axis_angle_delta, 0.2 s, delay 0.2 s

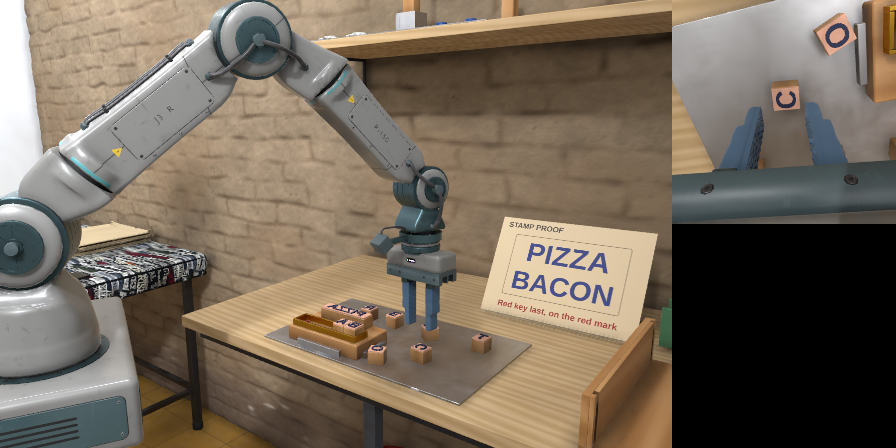R 627 -30 80, 0 -2 -100, -32 95 -2, 34. Base. Camera 143 -803 433, 39 90 -20, 92 -40 -2

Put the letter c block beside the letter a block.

position: 0.0 0.1 -0.4; rotation: 0.40 0.60 0.70 0.1
base: 0.0 0.0 0.0
